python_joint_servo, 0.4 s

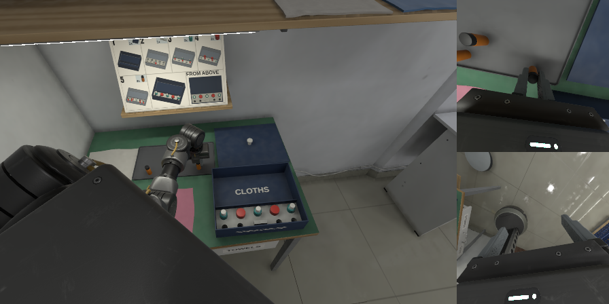R joints -35 127 17 112 -57 19 135, 437 -486 409, 0 0 -100, 0 -100 0, 110. L joints 15 13 29 74 -25 -85 37, 487 514 55, 10 10 -99, 69 -73 0, 19. Torso joints 938. Base. Head 38 50. Camera 111 48 830, 51 39 -77, 61 -79 0
right.servo_j([-0.616, 2.224, 0.304, 1.951, -0.993, 0.334, 2.353])
right.gripper.move(0.110)
left.servo_j([0.262, 0.231, 0.508, 1.286, -0.430, -1.484, 0.645])
left.gripper.move(0.019)
torso.move(0.938)
base.move(0.000, 0.000, 0.000)
head.move(0.662, 0.873)

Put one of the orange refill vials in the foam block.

left.servo_j([0.298, 0.176, 0.599, 1.460, -0.471, -1.681, 0.601])
left.gripper.move(0.013)
